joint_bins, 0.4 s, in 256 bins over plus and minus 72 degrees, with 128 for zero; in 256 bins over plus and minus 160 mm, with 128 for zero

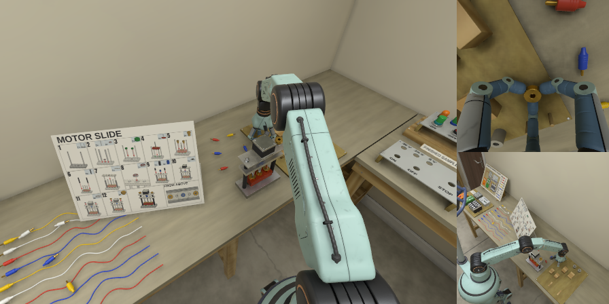R joints 31 60 56 4 58 -63, 550 -341 3, -1 0 -100, 87 50 -1, 25, tips 0 -21 133, 18 10 133, -17 10 133. Torso joints 278. Base. Camera 38 167 696, 56 -37 -74, -55 -84 0

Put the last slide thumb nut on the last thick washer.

128 128 128 128 128 128 11 128 132 125 123 125 123 133 125 123 128 128 128 128
